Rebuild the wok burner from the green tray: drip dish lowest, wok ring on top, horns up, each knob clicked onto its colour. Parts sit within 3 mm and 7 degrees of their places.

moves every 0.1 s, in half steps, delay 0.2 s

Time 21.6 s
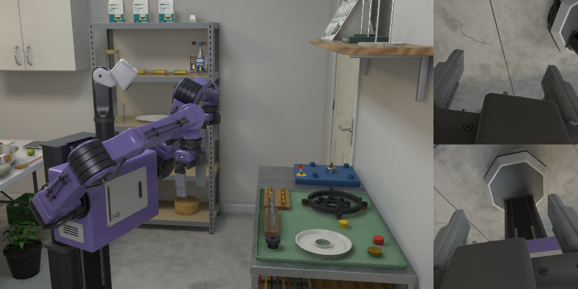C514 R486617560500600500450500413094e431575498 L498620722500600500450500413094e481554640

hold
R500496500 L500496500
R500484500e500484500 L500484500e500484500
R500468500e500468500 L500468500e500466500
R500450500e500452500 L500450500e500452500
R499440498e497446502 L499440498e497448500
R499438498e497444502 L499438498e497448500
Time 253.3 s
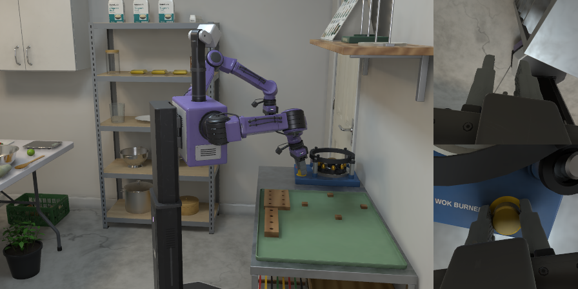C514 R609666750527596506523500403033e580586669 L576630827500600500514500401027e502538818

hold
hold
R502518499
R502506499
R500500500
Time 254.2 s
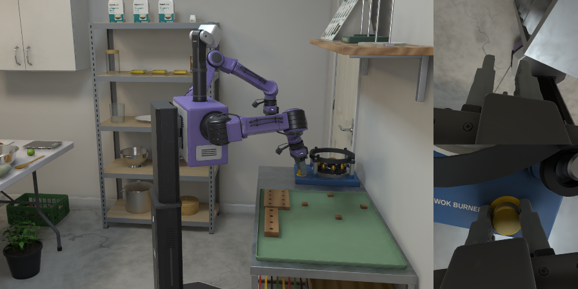C514 R609666750526596506523500403033e580586669 L577630827500600500515500401027e502538818

R500494500500500500513 L500500500500500500540
L500500500500500500540
L500500500500500500540
L500500500500500500527
hold
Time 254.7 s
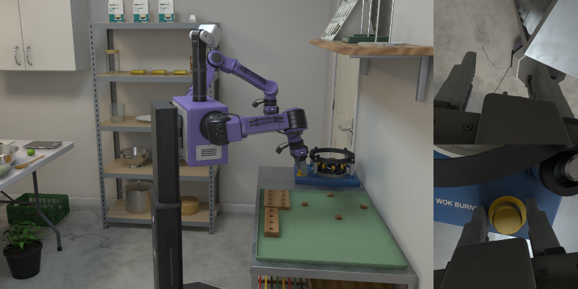C514 R609666750526596506523500403046e580585669 L577630827500600500515500401081e502538818

hold
R500496500
R500490500
R500480500
R499472498
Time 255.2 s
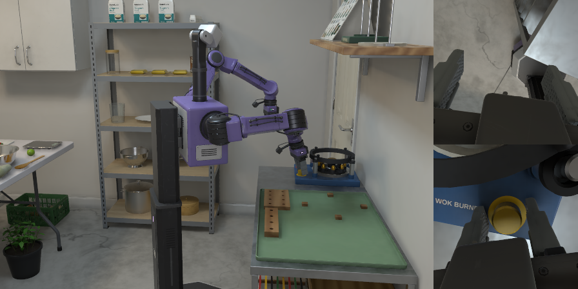C514 R609666750526596506523500403046e580585669 L577630827500600500515500401094e502538818

R497462495
R491450491500500503500
R481432484499500506540
R468412471498500511540
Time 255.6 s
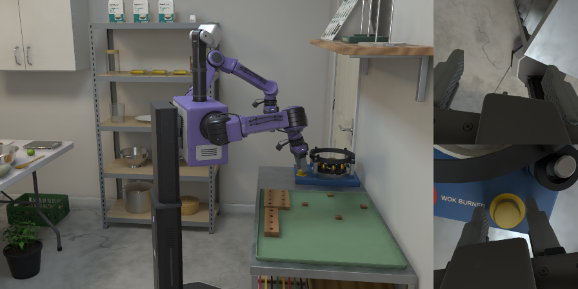C514 R608661750526596506523500403046e580583668 L577630827500600500515500401094e502538818

R458398464498500514537
R454394459498500514500
R455402461496500512500e486454456
R460416464495502511500e488464465
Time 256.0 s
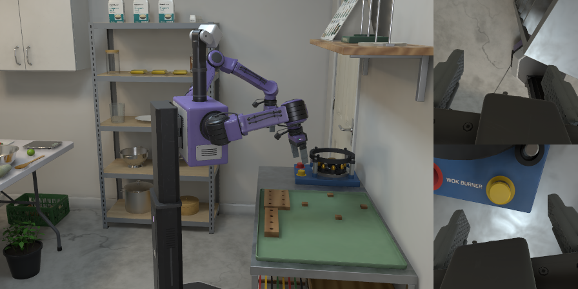C514 R604647746521598505523500403094e579574662 L577630827500600500515500401094e502538818

R469438473497500510500
R477458482
R488476489
hold
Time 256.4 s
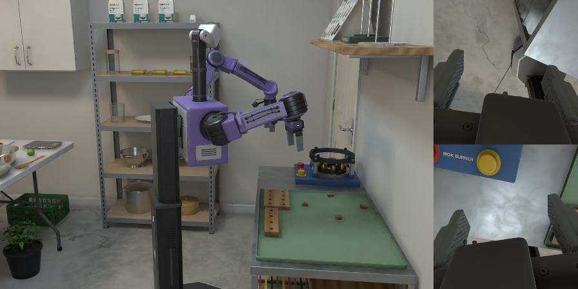C514 R596631740514599504523500403094e577567655 L577630827500600500515500401094e502538818

R499496498
hold
hold
hold
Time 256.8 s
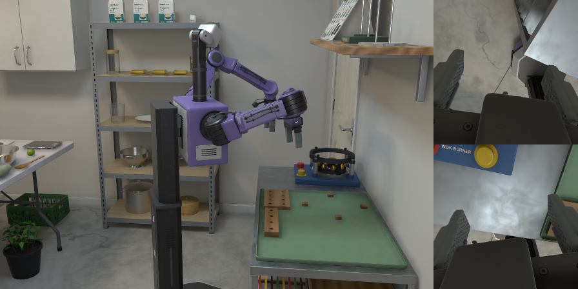C514 R595628738513599503523500403094e576566654 L577630827500600500515500401094e502538818

hold
hold
hold
hold
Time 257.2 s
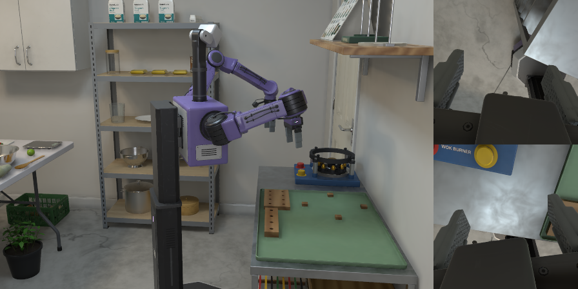C514 R595628738513599503523500403094e576566654 L577630827500600500515500401094e502538818

hold
hold
hold
hold
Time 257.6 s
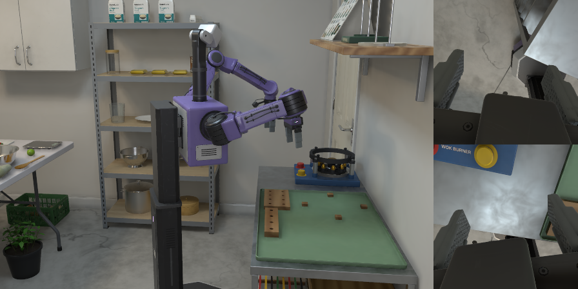C514 R595628738513599503523500403094e576566654 L577630827500600500515500401094e502538818

done
